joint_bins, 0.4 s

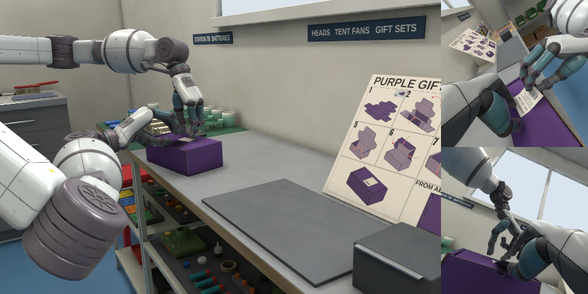R joints 72 40 -79 128 132 77 -83, 675 -13 108, 85 16 -50, 52 -10 85, 17, tips 22 38 153, 30 75 155, 6 75 154. L joints 114 37 -88 93 97 -62 -26, 752 31 101, -3 12 -99, -19 97 13, 15, tips 21 -33 153, 23 -83 155, 9 -54 93. Torso joints 392. Base. Camera 283 -1086 368, 44 86 -26, 88 -47 -6

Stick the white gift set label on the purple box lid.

128 151 129 128 113 115 153 42 128 129 128 128 128 128 128 128 128 128 128 128 128 128 128 128 41 128 128 128 127 127 128 128 128 128 128 128 128 128
